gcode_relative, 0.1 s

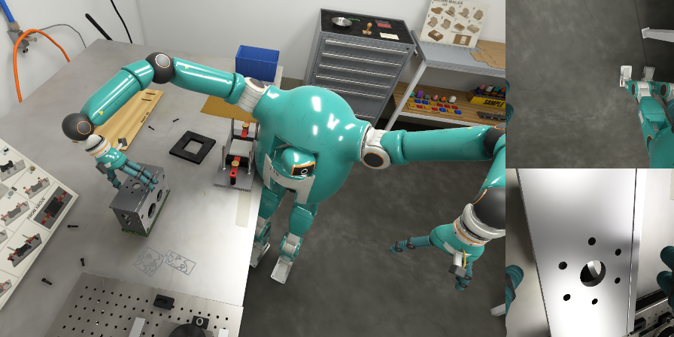R 497 -368 1079, -14 41 -90, -30 85 44, 117, tips 0 -67 148, 12 67 148, -12 66 148. L 352 435 1193, 1 1 -100, 0 -100 -1, 126, tips 0 75 145, 12 -74 147, -12 -74 147. Base. Camera 813 177 1804, -60 -28 -75, -50 86 8

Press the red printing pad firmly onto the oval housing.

T1 G91 G1 X-1.8 Y4.8 Z-9.4 A2.7 B1.1 C0.1 S118.4
T1 M100 (thumb) 0.0 -9.7 -2.4
T1 M100 (index) 0.0 6.8 -2.1
T1 M100 (middle) 0.0 7.5 -2.1
